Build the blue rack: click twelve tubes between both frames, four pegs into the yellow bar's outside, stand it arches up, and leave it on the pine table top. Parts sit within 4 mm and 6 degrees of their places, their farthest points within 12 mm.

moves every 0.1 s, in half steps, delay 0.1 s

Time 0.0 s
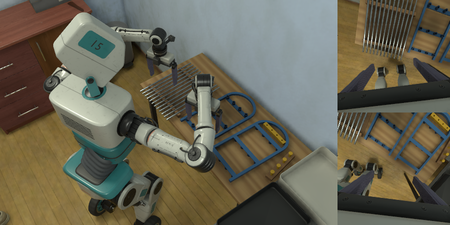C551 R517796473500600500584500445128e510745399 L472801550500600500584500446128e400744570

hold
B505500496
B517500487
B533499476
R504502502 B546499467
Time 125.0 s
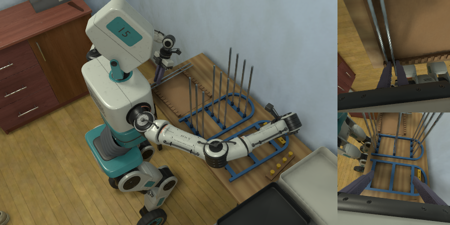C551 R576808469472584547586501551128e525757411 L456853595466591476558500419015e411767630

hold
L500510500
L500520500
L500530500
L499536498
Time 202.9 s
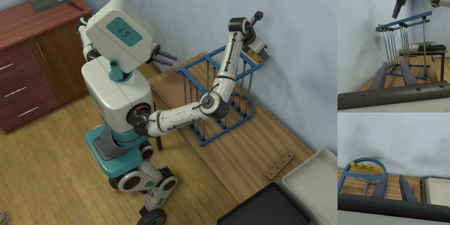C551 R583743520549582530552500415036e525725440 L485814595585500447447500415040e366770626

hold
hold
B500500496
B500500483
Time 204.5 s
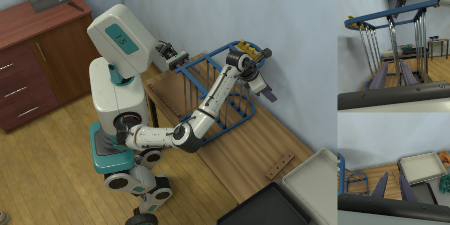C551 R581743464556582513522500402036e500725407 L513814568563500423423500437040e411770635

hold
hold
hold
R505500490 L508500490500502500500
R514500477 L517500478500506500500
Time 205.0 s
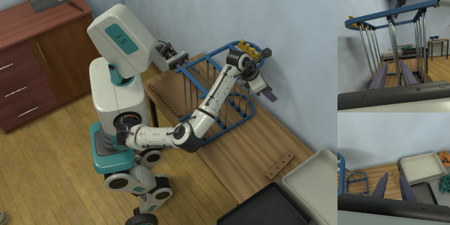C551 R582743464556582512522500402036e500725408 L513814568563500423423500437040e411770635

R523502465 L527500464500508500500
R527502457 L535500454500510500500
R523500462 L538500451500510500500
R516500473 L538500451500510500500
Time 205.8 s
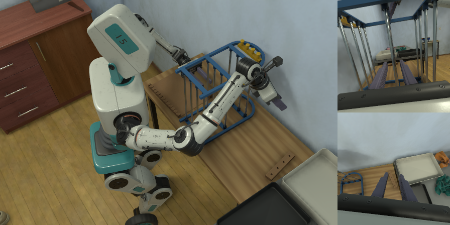C551 R588743454556582513522500402036e501727405 L528814548554500416416500446040e434774632

L545500432
R500500500 L545500432
L541500437
L535500443
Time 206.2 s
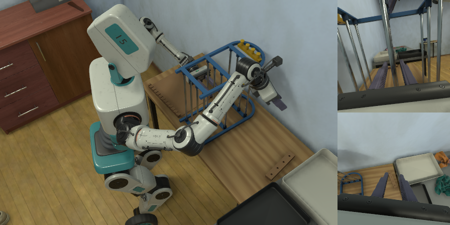C551 R588743454556582512521500402036e501727406 L538814533553500415415500447040e448777627

L525500461
L514500477
hold
L502500499
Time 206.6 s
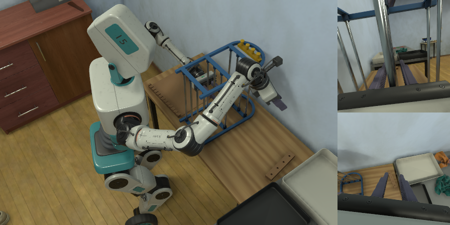C551 R588743454556582512521500402036e501727406 L543814523553500415415500447040e455781622

hold
L500500500502500499460
hold
L500500500500500500500
hold
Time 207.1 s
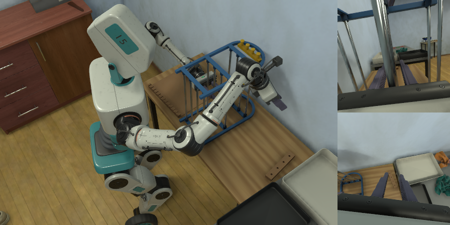C551 R588743454556582512522500402036e501727406 L544814523553500415415500447031e455781622

hold
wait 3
L500492500
L500484500
L500466500
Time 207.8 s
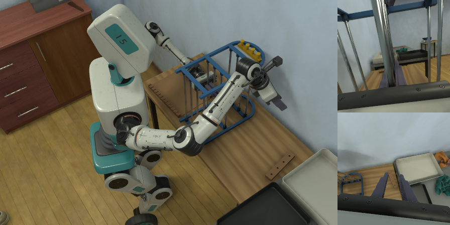C551 R588743454556582512522500402036e501727406 L544814523553500415415500447008e455781622

L499454498e499472506
L499460498e497474507
L500472500e498484504
L500484500
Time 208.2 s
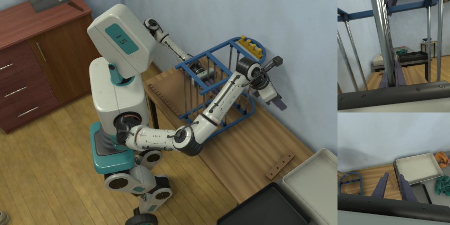C551 R588743453556582512521500402036e501727406 L544807523553500415415499447008e455776624

L500490500
hold
hold
L502494499502496499500
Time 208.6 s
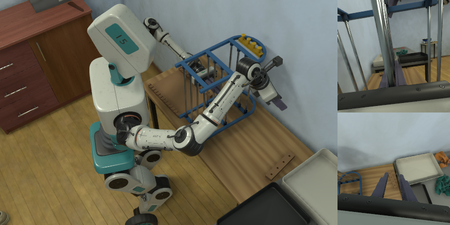C551 R588743454556582512522500402036e501727406 L544805523553500415415499447008e454775624

L506490499504492500500
L511488498506488501500
L515486498507484503500
L515486498507484503500
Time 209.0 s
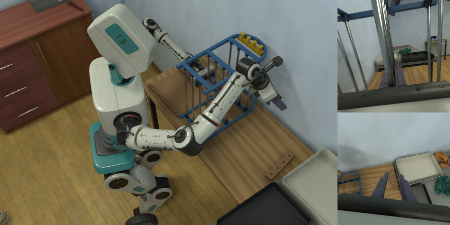C551 R588743454556582512522500402036e501727405 L546804523559504420420500441008e453777624

L510488496507486503500
L505488490504486502500
L506488491504486502500
L512486497507480503500e480618456
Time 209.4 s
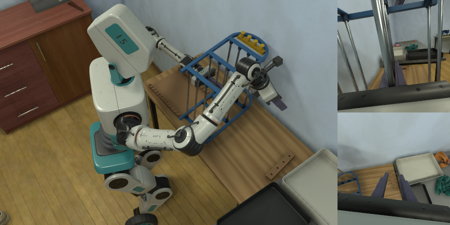C551 R588743454556582512522500402036e501727405 L548803521568511427427500432008e449789624

L519484500507474503500e488616439
L525480506507470503500e504590434
L528476506509468499500e522560437
L528470504515470498500
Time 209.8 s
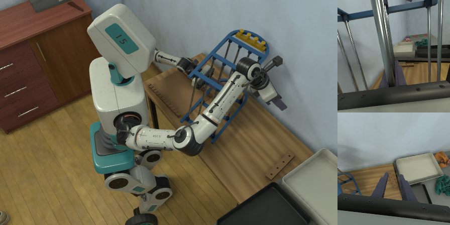C551 R588743454556582512522500402036e501727405 L552801522580519443442502419008e447811612

L527466502520474495500
L525462503524478492500
L521462503527478490500
L519462500529480489500
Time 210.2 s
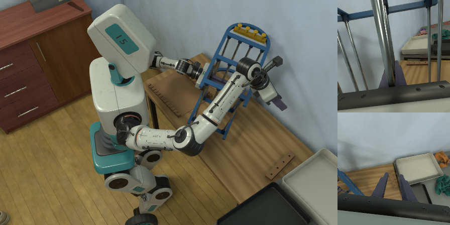C551 R588743454556582512521500402036e501727406 L558795523590524464460518410008e457815601

L515466498529480489500
L515472498528480492500
L515476498528480492500
L517480501528482492500
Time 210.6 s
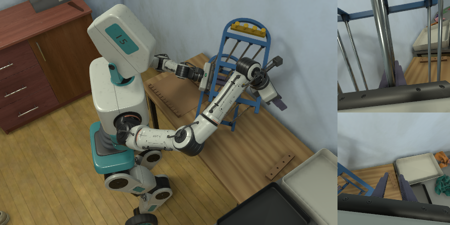C551 R588743454556582512521500402036e501727406 L562789522596524485476540411008e468812591

L521484503531482493500
L522488505531480493500
L525492506529480494500
L526496507527480495500
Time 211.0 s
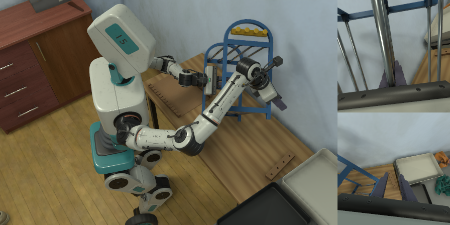C551 R588743454556582512521500402036e501727406 L567786523598519505493560420008e475808583

L525500510530480495500
L524506509530480495500
L523510507528480496500e520480468
L519514504529482498500
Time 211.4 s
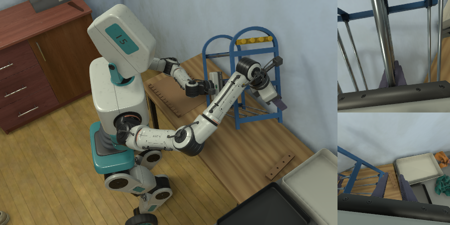C551 R588743454556582512521500402036e501727406 L573788525596512525507576436008e480804575

L517518501529486498500
L518524498531490500500
L517528497533492503500
L516532495533494508500
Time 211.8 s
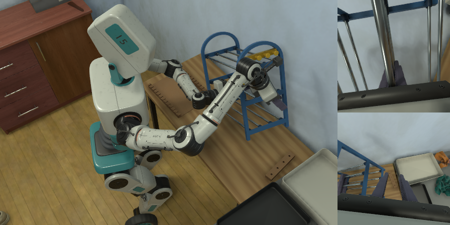C551 R588743454556582512522500402036e501727406 L577793525593503537515589457008e483802569

L516538495534498509500
L513548494532500510500
L511556495532500513500
L507558496527500514500e500502488
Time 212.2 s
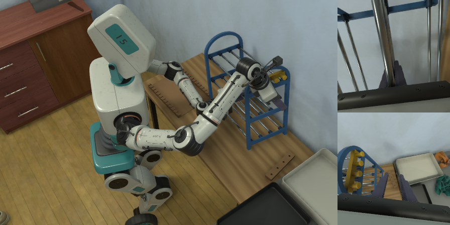C551 R588743454556582512522500402036e501727406 L581803524592499539509598482008e484802565

L503556498522502512500
L502554499517500508500
L500550500510500505500
L499538498505500504500
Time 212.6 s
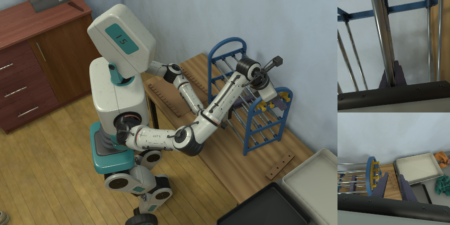C551 R588743454556582512522500402036e501727406 L582816524592499539501600499008e483804562

L500526500
L500518500
L498512501
L497504499
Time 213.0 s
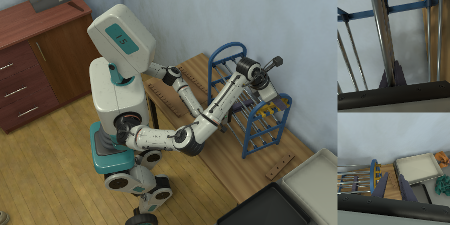C551 R588743454556582512522500402036e501727406 L582822524592500539500600500008e481806560

L500502500
L500502500
hold
hold
L500498500
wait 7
L500500500500500500532
hold
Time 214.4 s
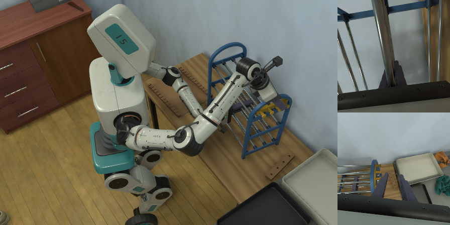C551 R588743454556582512522500402036e501727406 L582822524592500539500600500008e481807560

hold
hold
hold
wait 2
L489502497
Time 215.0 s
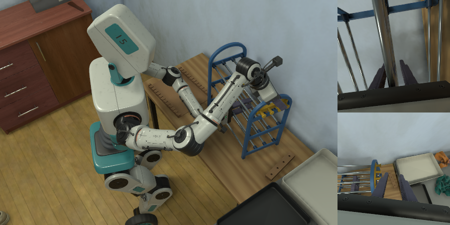C551 R588743454556582512522500402036e501727406 L582822524592500539500600500040e481807560

L475504494
L453504489500504500500
L433502483500510500500
L418500483500512500500
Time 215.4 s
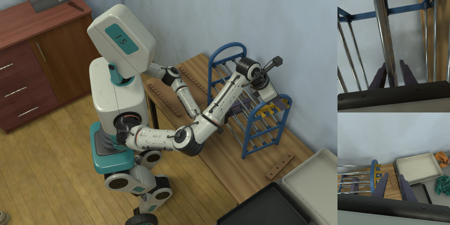C551 R588743453556582512522500402036e501727405 L576823522593500538500600500040e480808563

L408498484502514499500e481514549
L404500487502516499500e481510549
L406500485499518498500e480512543
L411500485499516498500e480512536
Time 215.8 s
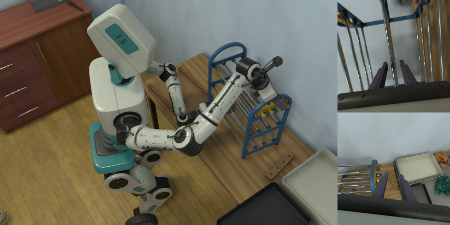C551 R588743454556582512522500402036e501727405 L556823519596500527500600500040e476812574

L417500488500514500500e482512528
L435500491500510500500
R500500500 L458500493502506499500e483514511
L481500496502504499500e487512506
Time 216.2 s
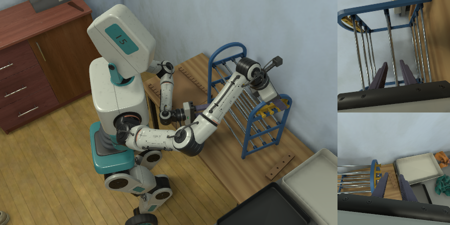C551 R588743454556582512522500402036e501727406 L538823516599501516500600500040e472814580

L494500499
hold
hold
hold
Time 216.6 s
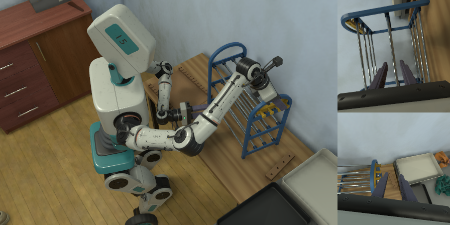C551 R588743453556582512522500402036e501727406 L536823516599500514500600500040e470816581

hold
hold
hold
hold
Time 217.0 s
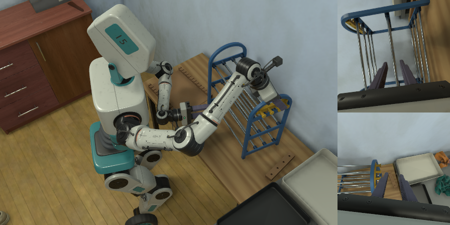C551 R588743454556582512522500402036e501727406 L536823516599500514500600500040e470816581

hold
hold
hold
hold
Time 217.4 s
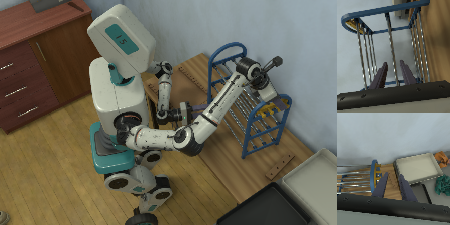C551 R588743454556582512522500402036e501727406 L536823516599500514500600500040e470816581

done
